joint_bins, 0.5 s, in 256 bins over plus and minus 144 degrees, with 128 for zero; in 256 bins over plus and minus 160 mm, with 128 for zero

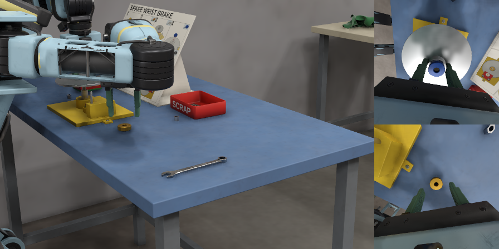R joints 113 50 -85 132 -91 93 -150, 379 -189 52, -1 0 -100, 78 -62 -1, 61. L joints 125 24 -85 122 99 -93 8, 369 52 115, 0 0 -100, 100 0 0, 44. Torso joints 383. Base. Camera -326 -1636 533, 50 81 -31, 84 -54 -2

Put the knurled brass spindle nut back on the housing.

125 128 126 128 124 126 128 120 127 128 127 128 127 129 128 78 128 128 128 128
